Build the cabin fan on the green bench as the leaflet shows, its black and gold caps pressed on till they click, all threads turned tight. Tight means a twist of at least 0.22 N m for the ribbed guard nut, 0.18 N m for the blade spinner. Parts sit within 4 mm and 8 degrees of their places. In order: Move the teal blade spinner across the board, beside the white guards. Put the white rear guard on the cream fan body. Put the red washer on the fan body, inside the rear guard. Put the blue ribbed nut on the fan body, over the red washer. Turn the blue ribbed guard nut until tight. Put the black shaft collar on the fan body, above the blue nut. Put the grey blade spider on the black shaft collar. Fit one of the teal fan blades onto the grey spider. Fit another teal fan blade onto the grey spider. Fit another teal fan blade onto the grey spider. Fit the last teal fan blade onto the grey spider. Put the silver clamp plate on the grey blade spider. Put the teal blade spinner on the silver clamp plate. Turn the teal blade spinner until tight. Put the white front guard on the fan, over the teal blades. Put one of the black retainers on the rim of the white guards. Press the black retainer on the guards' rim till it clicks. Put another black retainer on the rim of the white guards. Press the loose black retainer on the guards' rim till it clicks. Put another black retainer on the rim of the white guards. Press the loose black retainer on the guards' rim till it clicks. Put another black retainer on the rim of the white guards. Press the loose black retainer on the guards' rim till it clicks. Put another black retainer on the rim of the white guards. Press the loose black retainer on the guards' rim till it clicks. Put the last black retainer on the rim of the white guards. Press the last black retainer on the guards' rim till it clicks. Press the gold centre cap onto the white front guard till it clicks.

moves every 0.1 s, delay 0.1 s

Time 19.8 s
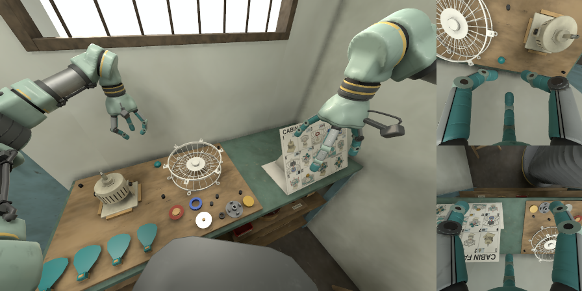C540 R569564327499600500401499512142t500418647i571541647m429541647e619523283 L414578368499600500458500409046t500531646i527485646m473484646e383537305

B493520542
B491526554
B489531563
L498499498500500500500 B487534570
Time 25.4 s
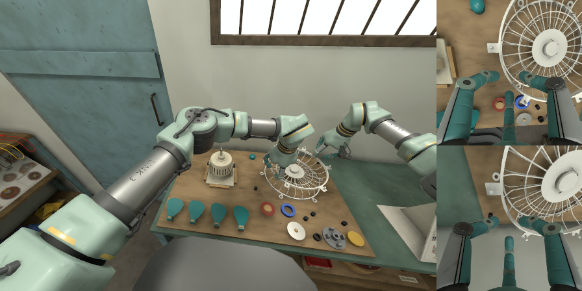C540 R616613376496597524420483557040t500471647i524514647m476514647e618556291 L558613352509597522591483538040t500528647i524486647m476486647e484546322

hold
hold
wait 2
R497496498 L497499498
R497496497 L496499499
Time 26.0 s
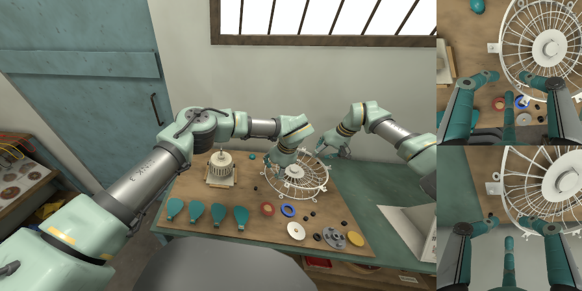C540 R616613377496597524420483557040t500471647i524514647m476514647e617556291 L557613352509597522591483538040t500528647i524486647m476486647e484546322

R497496497
hold
hold
hold
R497508500t500505500i495497500m505498500 L499507498t500495500i495503500m505503500
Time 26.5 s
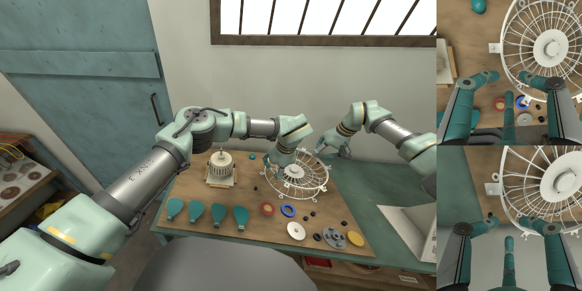C540 R615612376496597524420483557040t500471647i524514647m476514647e618556291 L557613352509597522591483538040t500528647i524486647m476486647e483546322

R496516500 L499515498500501500500
R496521500t500505500m505497500 L498520498t500495500
R498518500501500500500t500505500i495497500m505497500 L498518499t500495500i495503500m505503500
R498511499t500505500i495497500m504497500 L498511499t500495500i495503500m505503500
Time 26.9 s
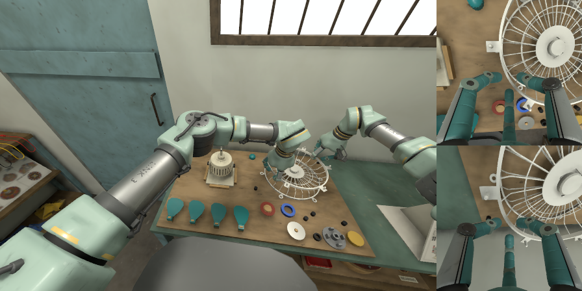C540 R615619377496597524420483557028t500477647i519511647m481511647e617559291 L557619351509597522591483537028t500522647i519489647m481489647e483550322

Rt500505500i495497500m505497500 Lt500495500i495503500m505503500
Rt500505500i495497500m505497500 Lt500495500i495503500m505503500
Rt500505500i495497500m505497500 Lt500495500i495503500m505503500
Rt500505500i495497500m505497500 Lt500495500i495503500m505503500
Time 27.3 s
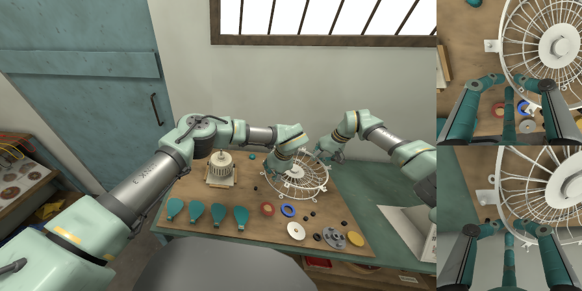C540 R615620377496597524420482557015t500484647i513507647m487508647e617560291 L557620351509597522591483537015t500516647i513492647m487492647e483550323

Rt500505500i495497500m505497500 Lt500495500i495503500m505503500
Rt500505500i495497500m505497500 Lt500495500i495503499m505503499
Rt500505500i495497499m501499499 Lt500495500i495503499m505503499
Rt500501500i494497499 Lt500495500i497502500m501501500
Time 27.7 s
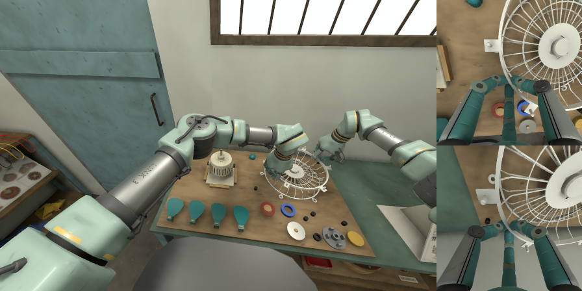C540 R615620377496597524420482557006t500489647i509505647m490505648e617560291 L557620351509597522591483537005t500511647i509495647m491495647e483551323

R498496499t500505497i492495495m509496495 L499496499t500494496i492505495m508506495
R498484499t500511493i485491489m517491490 L498484499t500487492i484510488m517511488
R495470499t500514492i483490487m519490489 L495471499t500481487i477514481m523515481
R484459498i483490488m516494491 L484460499i480513483m521513483
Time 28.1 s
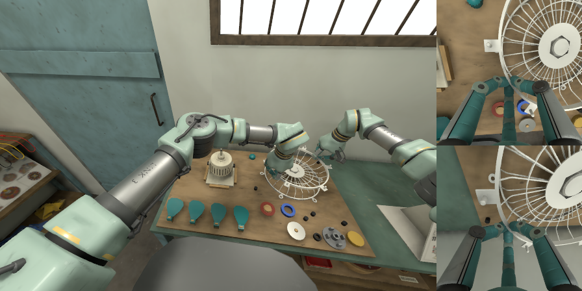C540 R614616377496597524420482557000t500491646i507504646m493501645e617558291 L556616351509597522591483537000t500509646i503496644m496496645e482548323

R471456498i483490488m515496492 L471457499i481513485m520513484
R458457499t500513493i482489487m516496491 L458457499t500482489
R450460500t500514492i480488485m518495489 L451459500
R446462501t500516490i478486482m520493487 L447462500
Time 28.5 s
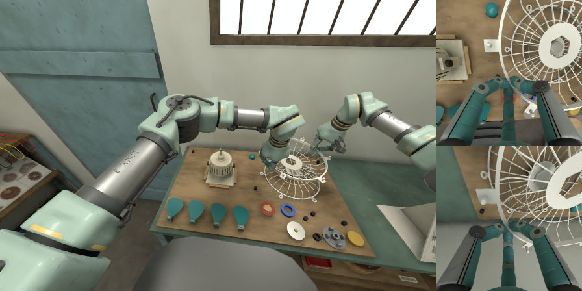C540 R603602377496597525420482557000t500491646i507504646m494501645e616551293 L545602352509597522591483537000t500509646i503496644m496496645e470537326

R445464500t500517490i477485481m521493486 L445464500
R444465500 L444466500
R443467499 L443466500
R442468500 L443468500500500500500
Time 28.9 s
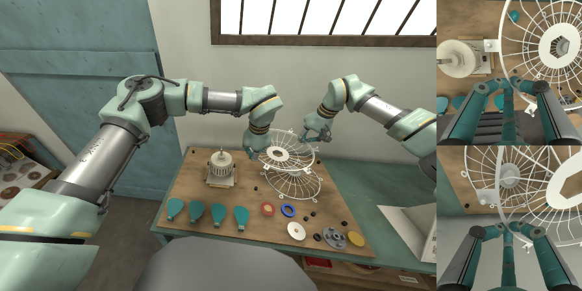C540 R585591377496597524420483557000t500492645i507504646m494501645e611544297 L527591352509597522591483537000t500509646i503496644m496496645e451528327

R442469500 L442469500
R441470500m521494487 L441470500
R441471500 L441471500
R440473500 L440473500
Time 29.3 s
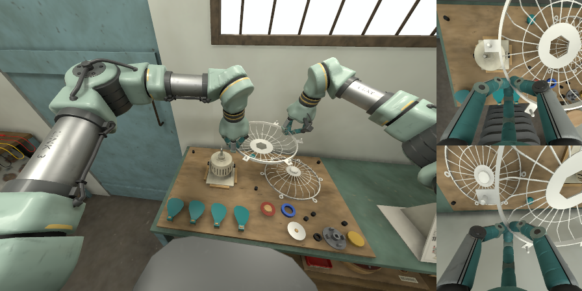C540 R565581377496597524420483557000t500492645i507504646m494501645e602538303 L507581352509597523591483537000t500509646i503496644m496496645e433522325

R439475500m521495487 L440476500
R438480500 L438480501
R438485500 L438486501
R442498500 L442498500
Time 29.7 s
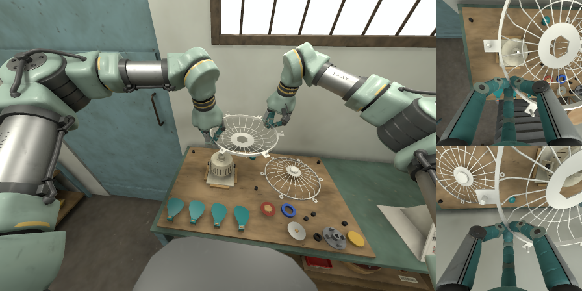C540 R547575378496597524420483557000t500492645i507504646m494501645e593534307 L490575352509597523591483537000t500509646i503496644m496496645e419519320

R449511500 L449512500
R464529499i478484481m522496487 L464529500
R479542499 L479543500
R491548498 L491549499
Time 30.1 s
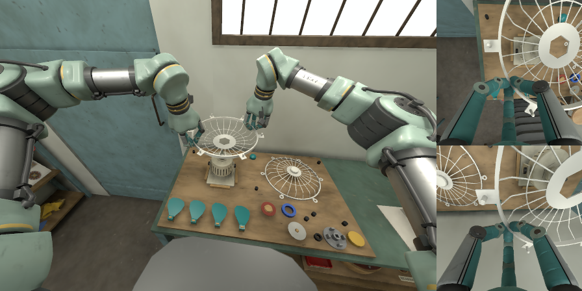C540 R531582378497597524420483557000t500493645i508503646m495501645e581538313 L473582352509597522591483537000t500509646i503496644m496496645e402524314

R498545498i477484481m520498488 L498545499
R500530498 L501530499
hold
R500503497t501514491i475485480m519500489 L501504498
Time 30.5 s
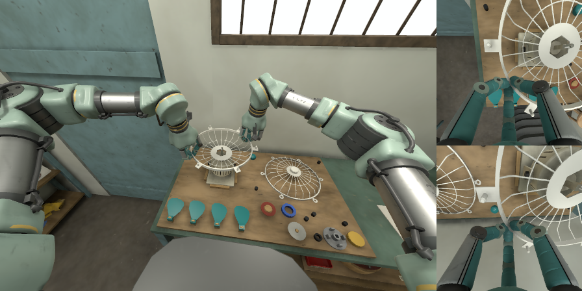C540 R530594378496597524420483557000t500494645i509503646m496500644e581546313 L472594352509597522591483538000t500509646i503496644m496496645e400531315

hold
hold
hold
R503499500499500500500 L504499502499500499500
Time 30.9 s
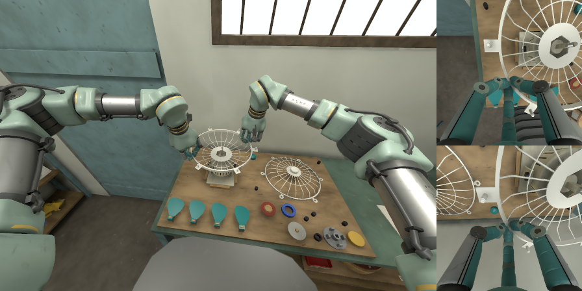C540 R530595378496597524420483557000t500494645i509503646m496501644e582546314 L472595352509597522591483538000t500509646i503496644m496496645e400532316

R504500501 L505500503
R503503501498500499500t501513491m519501490 L504503502
R502505500 L503506500499500500500
R501507499t501513491i475484479 L502507500
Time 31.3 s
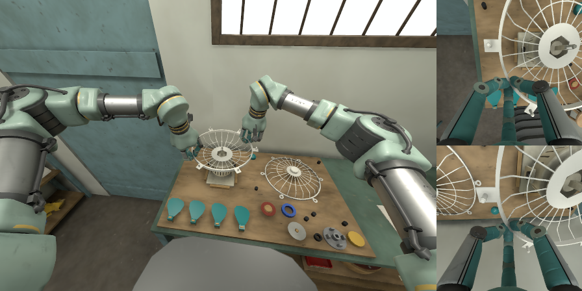C540 R531596378497597522420484558000t500494644i509503646m496501645e581546314 L472596353510597521591483538000t500509646i503496644m495496645e401533316

R501507498t501513492m519501490 L502508500
R501508498 L502507500
R501508498t501513492i474484479m519502490 L502508499
R501508498t501513492 L502508499
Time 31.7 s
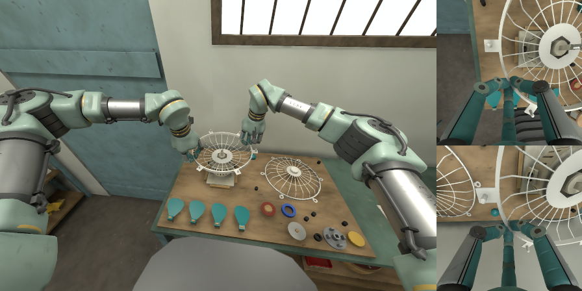C540 R531599378497597522420484558000t500494644i509503646m496501645e581548314 L472599353509597520591483538000t500509646i503496644m496496645e401534317

R500507498t501513492 L501507499
Rt501513492 L501504499
R500501499t501512493m518503491
Rt502512493 L502502499
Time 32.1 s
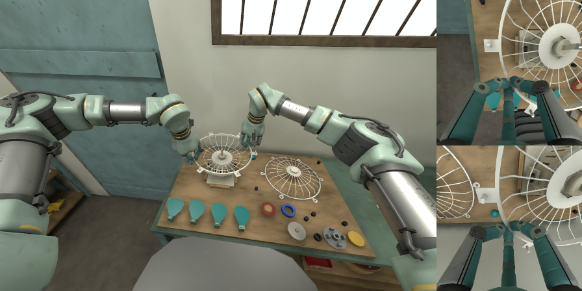C540 R531601379497597523420484558000t500494644i509503646m496501645e581550314 L472601353510597521591483538000t500509646i503496644m496496645e401536317

R500501499500499500500t502512493i474484478
Rt502512492
R501501498t502512492
R501501498500500500500t502512492
Rt502512493 Lt500483490
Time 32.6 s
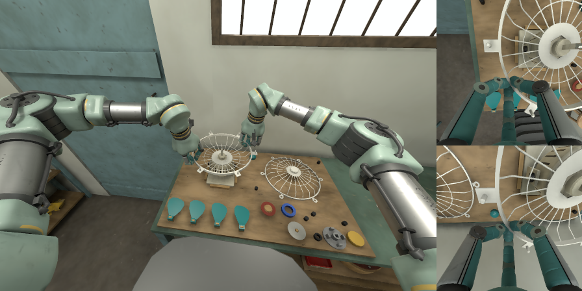C540 R531601379497597523420484557000t500494644i508503646m496501645e581550314 L473601353510597521591483538000t500509646i503496644m496496645e401536317

Rt502512493
R501499498t502512493 L501500499
R501497497500501500500t502512493 L501497500501500500500
R501496497t502512493i473484478
R501497498501500500500t502512493 L501498501
R500498498501500500500t502512493m517503492 L501499500
